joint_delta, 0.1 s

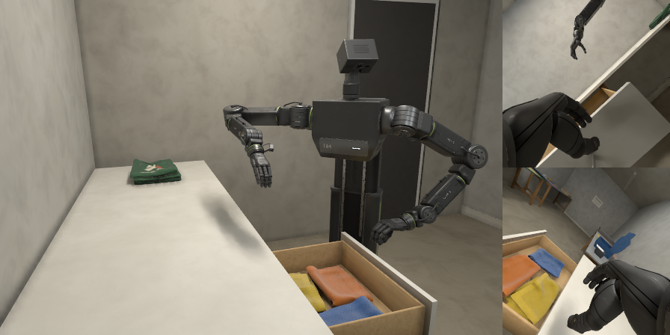R joints 96 83 -110 136 72 -31 11, 405 -193 1008, 14 15 -98, 66 72 21, 53, tips 13 7 105, 18 72 105, 3 73 105, -10 73 102, -24 75 92. L joints -56 46 -12 118 -8 21 20, 200 170 786, 40 -40 -82, -58 58 -57, 24, tips 13 -21 104, 18 -58 105, 4 -59 105, -10 -57 102, -23 -60 92. Torso joints 760. Base. Camera 1463 415 1372, -82 -52 -24, -53 85 -2

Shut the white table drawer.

R500500500500500500500501t500500500i500500500m500500500r500500500l500500500 L557429456393484581471494t500497500i500504500m500504500r500503500l500504500 B500500500
